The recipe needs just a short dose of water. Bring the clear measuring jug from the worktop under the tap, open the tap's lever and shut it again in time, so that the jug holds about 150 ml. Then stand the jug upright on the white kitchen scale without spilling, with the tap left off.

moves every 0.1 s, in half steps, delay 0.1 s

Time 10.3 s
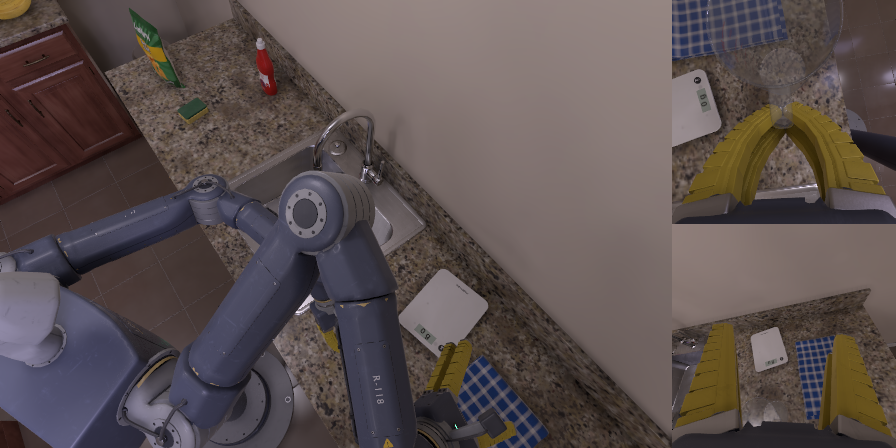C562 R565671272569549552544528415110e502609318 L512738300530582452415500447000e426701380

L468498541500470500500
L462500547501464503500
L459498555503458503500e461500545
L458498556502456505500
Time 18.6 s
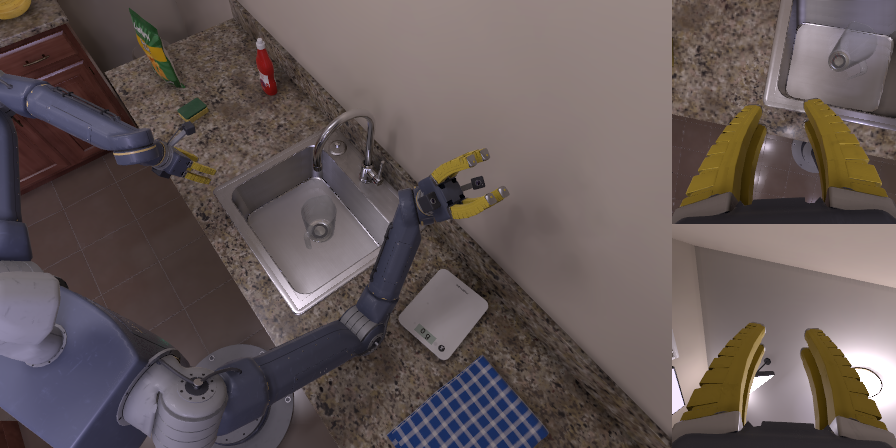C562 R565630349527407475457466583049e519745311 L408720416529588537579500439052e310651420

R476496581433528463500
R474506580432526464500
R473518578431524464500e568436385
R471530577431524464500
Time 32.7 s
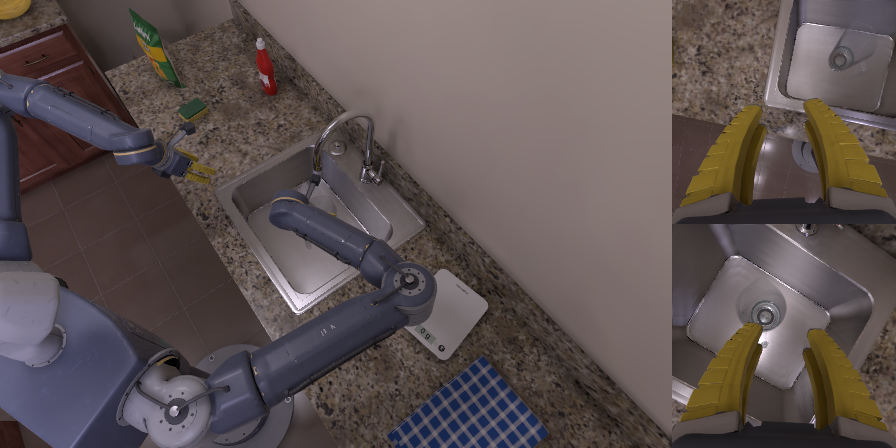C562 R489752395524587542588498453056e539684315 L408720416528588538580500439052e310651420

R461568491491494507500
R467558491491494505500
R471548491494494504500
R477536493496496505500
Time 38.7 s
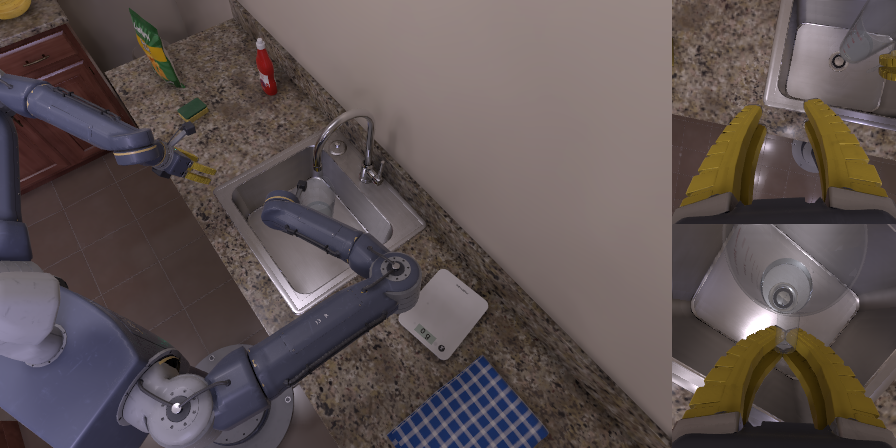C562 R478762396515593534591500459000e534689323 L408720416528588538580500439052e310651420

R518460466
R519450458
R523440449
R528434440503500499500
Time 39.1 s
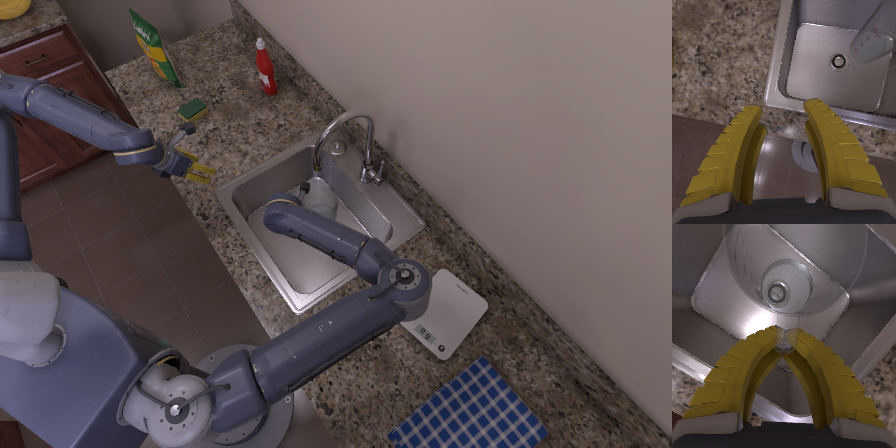C562 R481755389515593534591500460000e539684316 L408720416528588537579500439052e310651420

R538436438
R546444434500502500500
R555454434
R563464435501504498500
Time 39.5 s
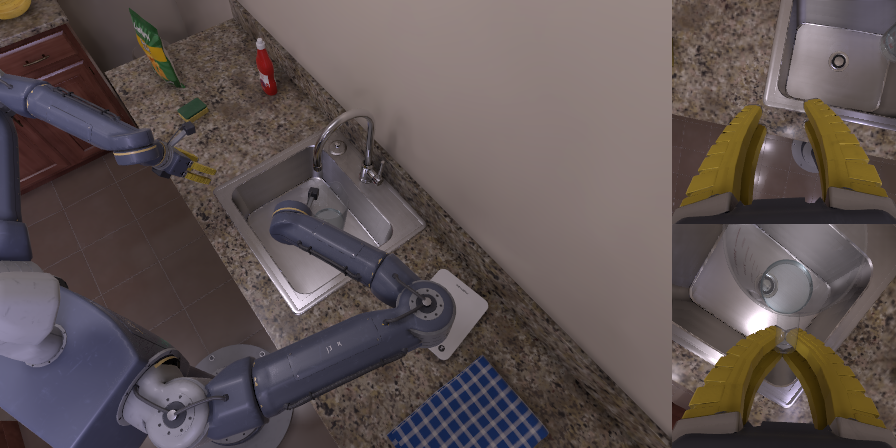C562 R489742376515593535591500459000e546675300 L408720416529588537579500439052e310651420

R570478438501506498500
R576486438501506498500
R580490439501506498500
R578490441
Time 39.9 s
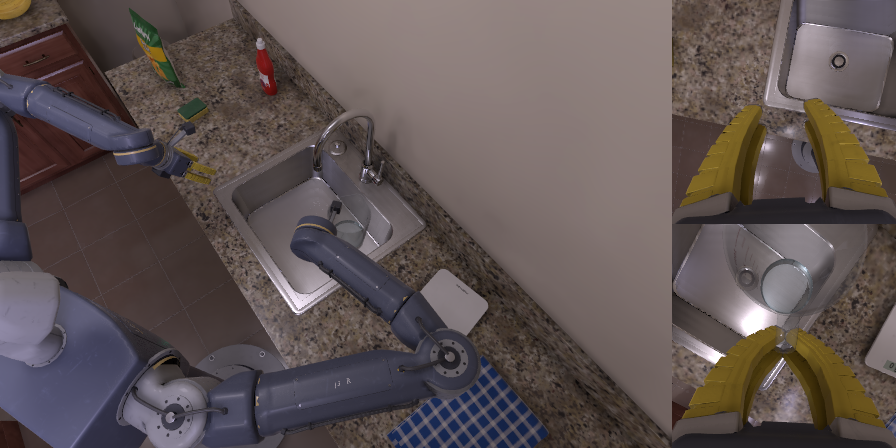C562 R504736362516593534590500456000e551674277 L408720416529588538579500439052e310651420

R577492442500506500500
R578492441501506498500
R579494441503506499500
R579494441503506499500
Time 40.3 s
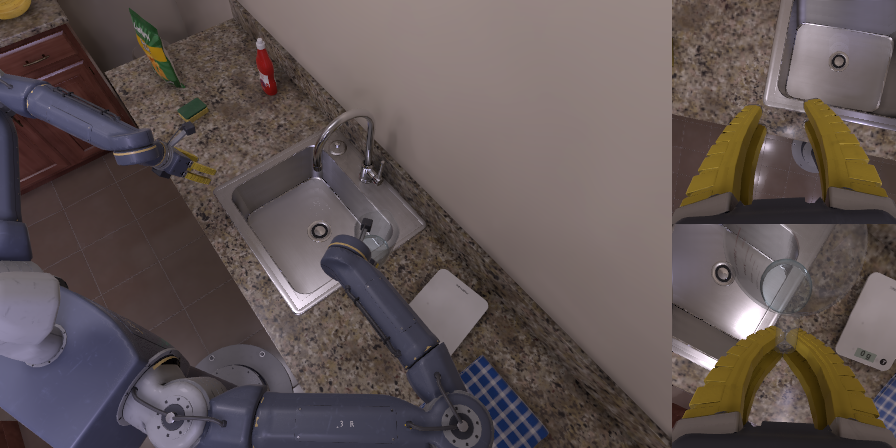C562 R521735349517593533588500453000e552677254 L408720416529588538579500439052e310651420

R578496441501506498500
R578500441
R578502441501504498500
R579502443501506498500
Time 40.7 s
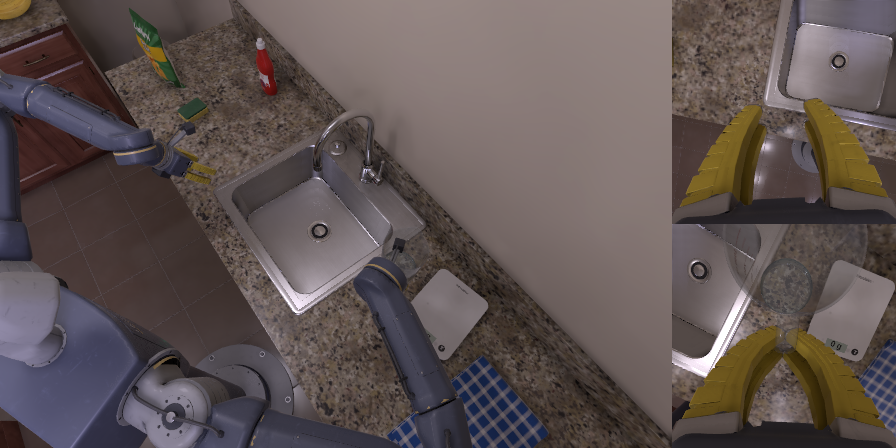C562 R536734338518593533587501450000e549680233 L408720416529588538579500439052e310651420

R574504445
R571506446501504498500
R565506451
R556504458503504497500
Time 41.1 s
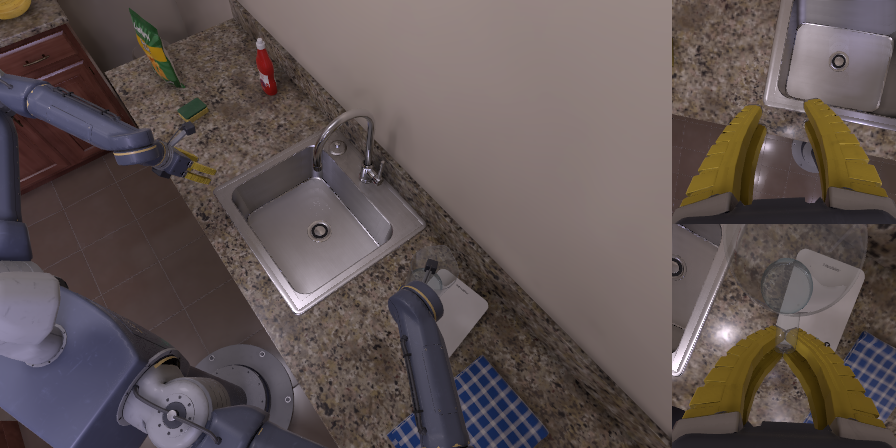C562 R555736324519593532585501448000e544683219 L408720416528588538579500439052e310651420

R547504463
R540504469501502498500
R534502475
R526500483501502498500
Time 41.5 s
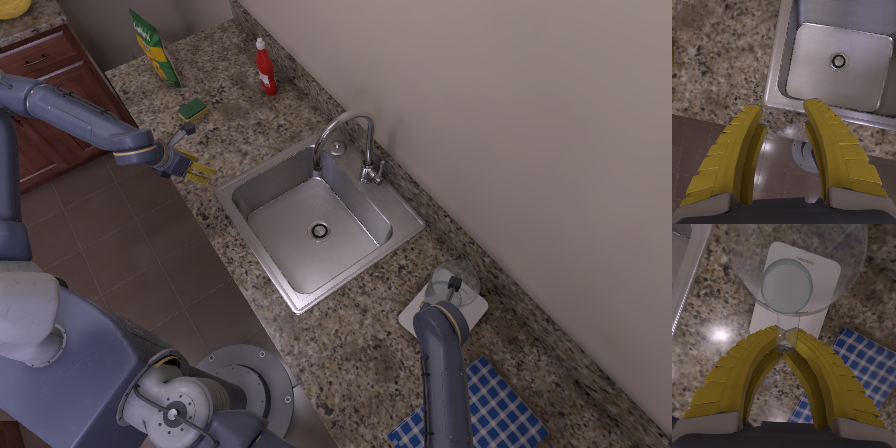C562 R566737316520593532584501446000e541683212 L408720416528588538579500439052e310651420

R513500490
hold
R500498500
hold
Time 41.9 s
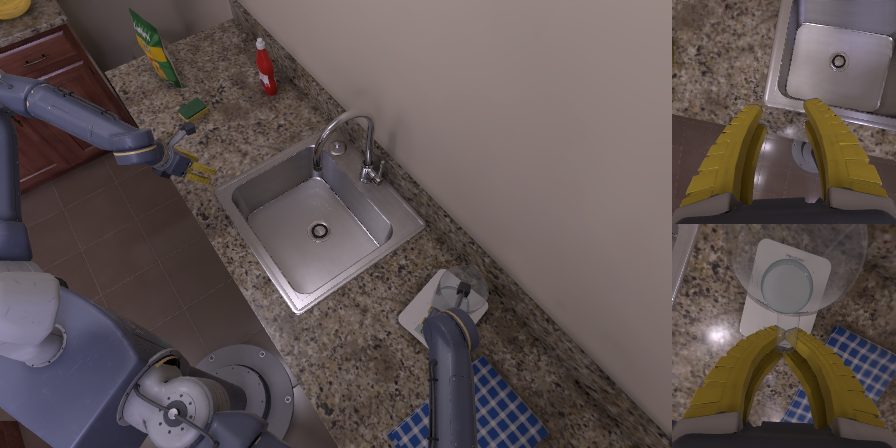C562 R569738314520593532584500445000e540684210 L408720416528588538579500439052e310651420

R500498500
R500508500
R498516499
R500520500
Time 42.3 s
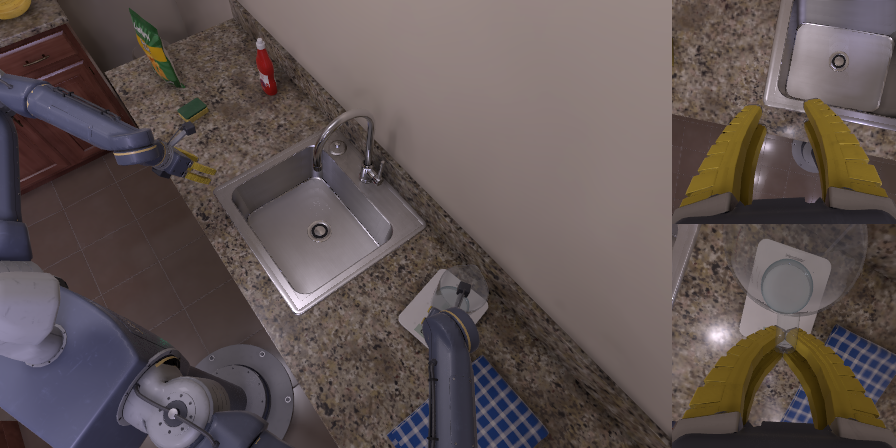C562 R569738314520593532584500445000e540684210 L408720416528588538580500439052e310651420

R500520500
R500516500
R498510499
R498506499
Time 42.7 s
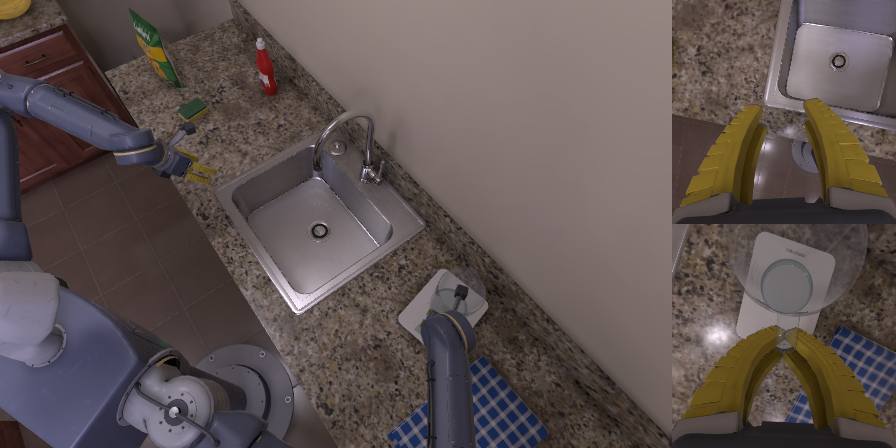C562 R569743314520593532584500445000e540684210 L408720416528588538580500439052e310651420

hold
hold
hold
R500500500497500501540
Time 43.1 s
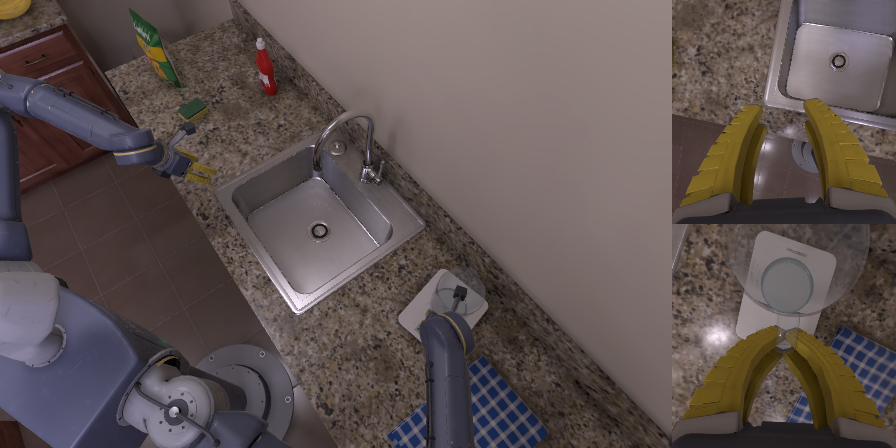C562 R569744314521592532584500445000e540684210 L408720416528588538579500439052e310651420

R500500500497500501540
R500500500500500500540
R500500500501500498540
R500500500500500500540
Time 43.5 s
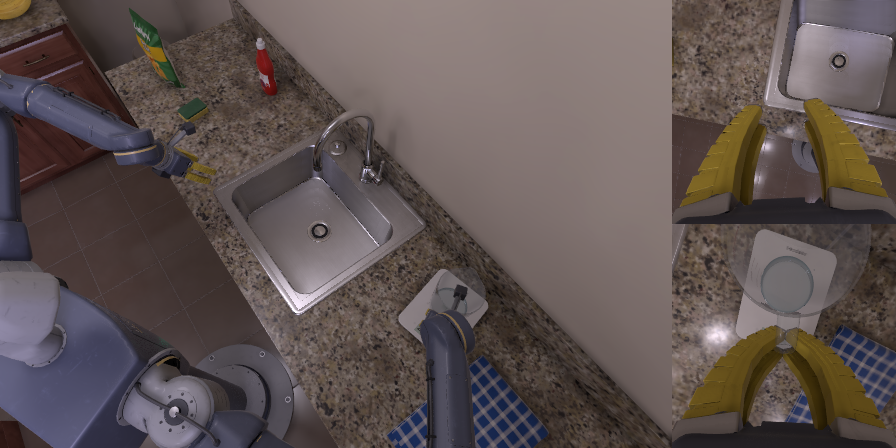C562 R569744314520593531584500445000e541684211 L408720416528588538580500439052e310651420

R500500500500500500537
hold
hold
hold
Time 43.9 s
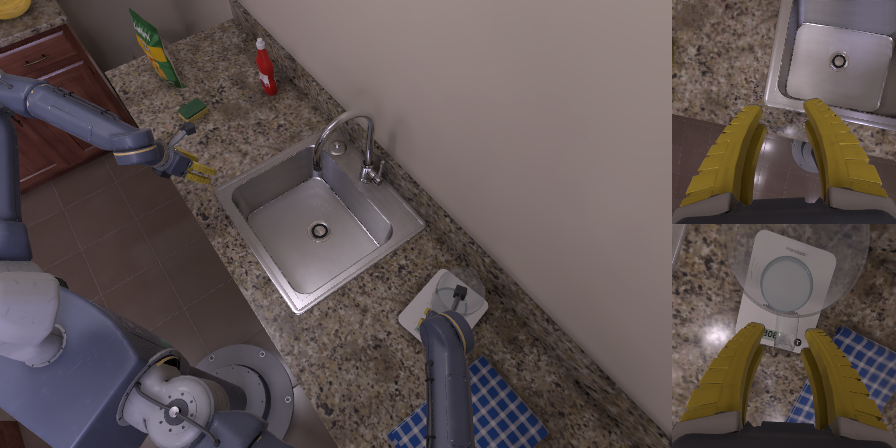C562 R569744314521593531584500445050e540684211 L408720416528588538580500439052e310651420

hold
hold
hold
R494480489505500498500e489508478
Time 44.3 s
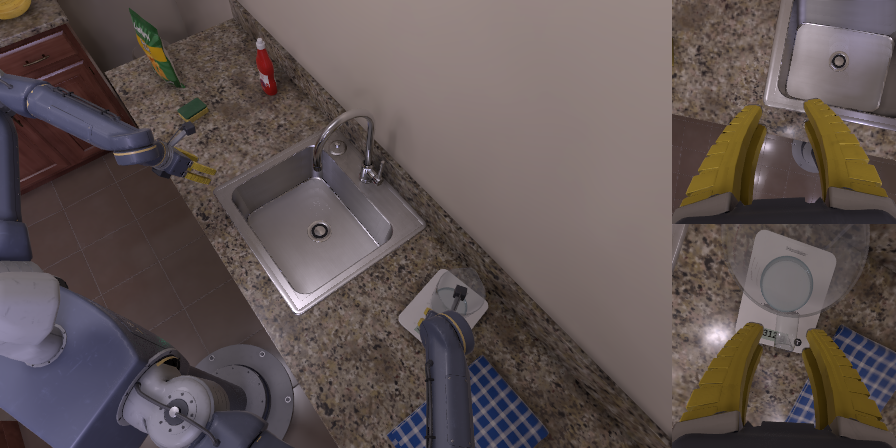C562 R569744314521593531584500445053e540684211 L408720416528588538580500439052e310651420

R487460480510500496500
R480442470514500491500
R477438467515500489500
R478438468514500491500
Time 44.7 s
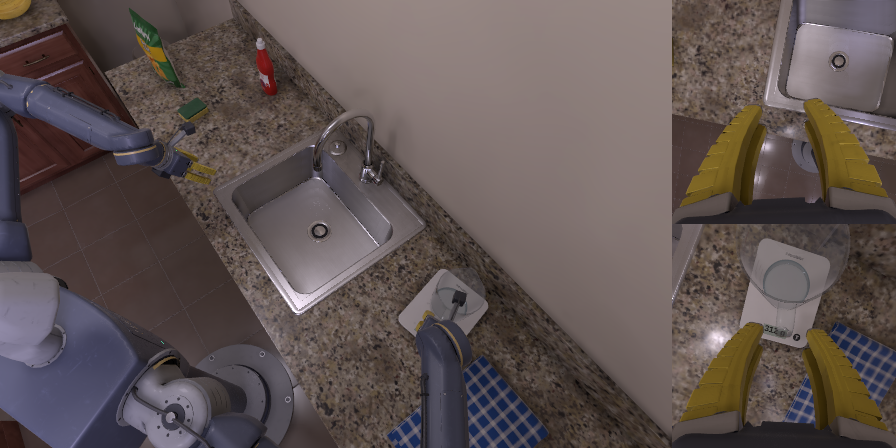C562 R567736310524590537584500445053e536685203 L408720416528588538579500439052e310651420

R483446472511500494500
R487458480509500495500e474514468
R489470485509500495500
R495484491
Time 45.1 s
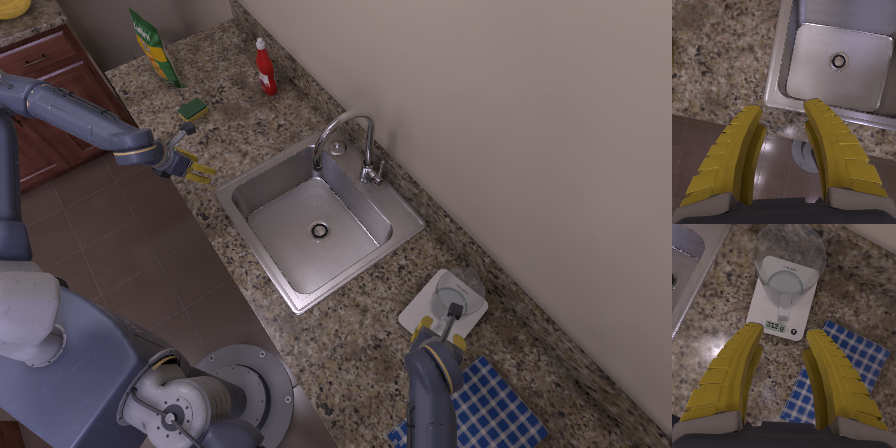C562 R563724303530584545584500445053e529688193 L408720416528588537579500439052e310651420

hold
hold
hold
hold
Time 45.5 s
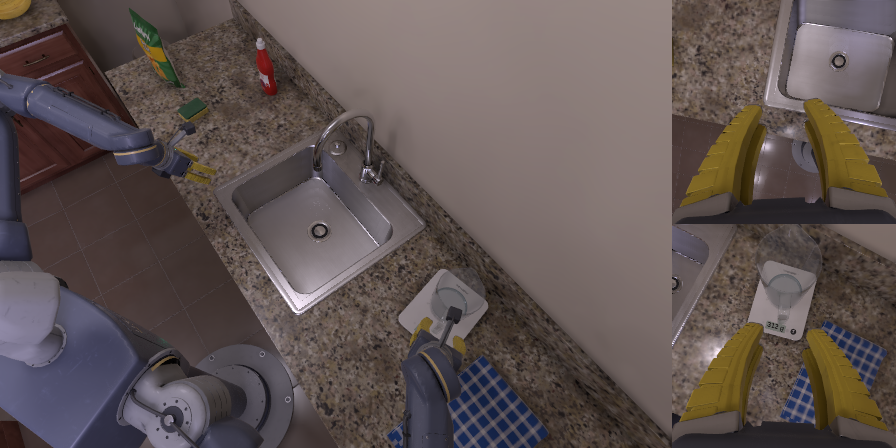C562 R562722302531583547584500445053e528689191 L408720416528588538580500439052e310651420

hold
hold
hold
hold
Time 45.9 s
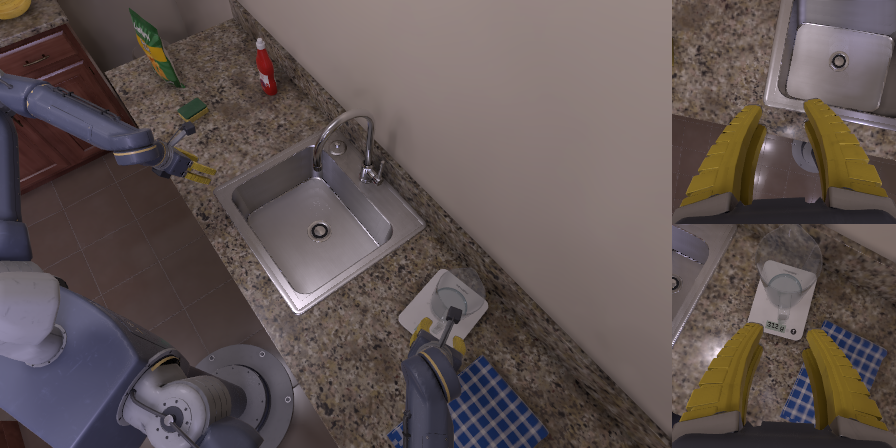C562 R562722302531583547584500445053e528689191 L408720416528588538580500439052e310651420

hold
hold
hold
hold
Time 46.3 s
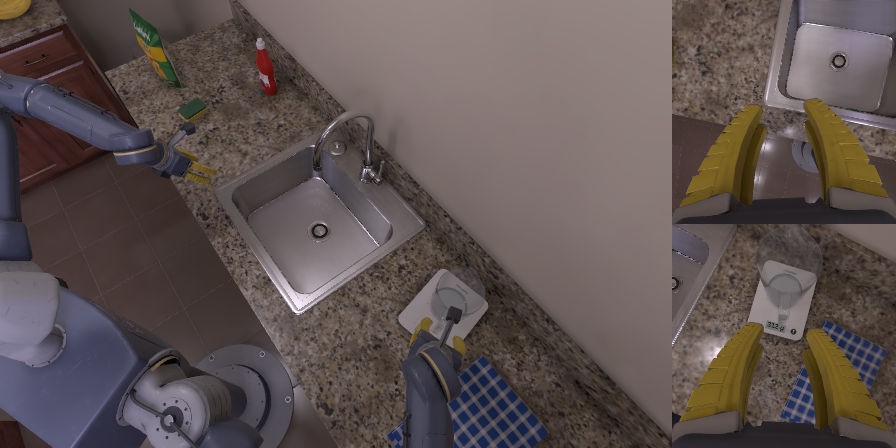C562 R562722302531583547584500445053e528689191 L408720416528588538579500439052e310651420

hold
hold
hold
hold
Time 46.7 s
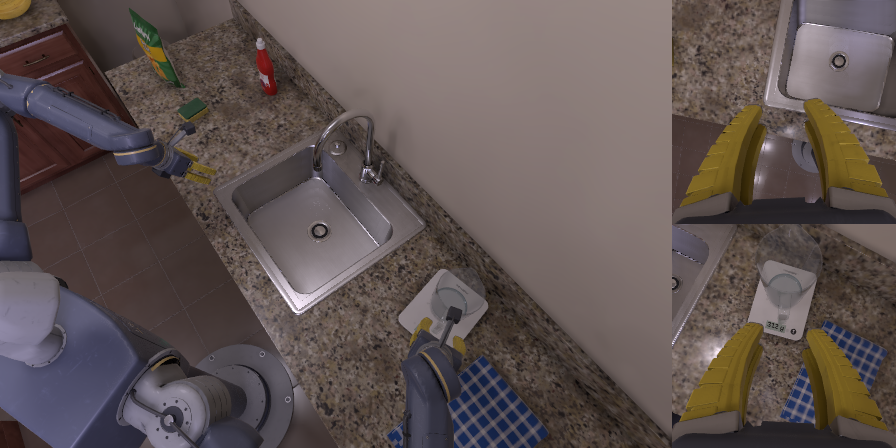C562 R562722302531583547584500445053e528689191 L408720416528588538579500439052e310651420

done
